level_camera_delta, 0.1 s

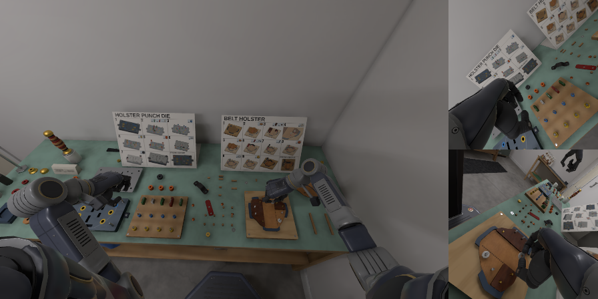R 209 700 321, -1 100 1, -99 0 -11, 3, tips 18 33 107, 19 58 108, 6 44 64, -10 43 57, -22 42 52. L -351 539 270, 1 100 0, -24 0 -97, 11, tips 17 -29 106, 17 -65 108, 6 -44 74, -10 -40 66, -22 -39 59. Base. Head 3 48. Camera 768, 0 74 67, 100 0 0

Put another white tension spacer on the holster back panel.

R534505475499482499497t500503498i500497498m500500501r500500500l500500500 L500500500500500500501i500500500m500500500r500499499l501500500 B500500500 E501500
